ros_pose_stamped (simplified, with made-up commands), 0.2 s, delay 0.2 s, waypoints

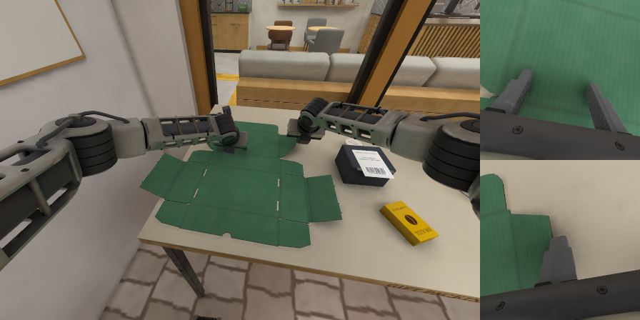R 692 -168 36, 55 -6 -83, -9 -100 1, 0. L 655 74 18, 62 -6 -78, -9 -100 0, 69. Base. Head 5 43. Camera 121 7 444, 73 6 -68, 9 -100 0
right_pose: {position: {x: 0.6920, y: -0.1677, z: 0.0358}, orientation: {x: 0.956, y: -0.044, z: 0.291, w: 0.016}}
right_gripper: {position: 0.0000}
left_pose: {position: {x: 0.6554, y: 0.0736, z: 0.0182}, orientation: {x: 0.942, y: -0.042, z: 0.332, w: 0.015}}
left_gripper: {position: 0.0694}
base: {forward: 0.0000, left: 0.0000, turn_left: 0.000}
head: {pan: 0.087, tilt: 0.749}

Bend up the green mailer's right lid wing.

right_pose: {position: {x: 0.6940, y: -0.1559, z: 0.0515}, orientation: {x: 0.956, y: -0.042, z: 0.290, w: 0.013}}
left_pose: {position: {x: 0.6543, y: 0.0735, z: 0.0076}, orientation: {x: 0.945, y: -0.043, z: 0.323, w: 0.015}}
left_gripper: {position: 0.0691}
head: {pan: 0.086, tilt: 0.748}
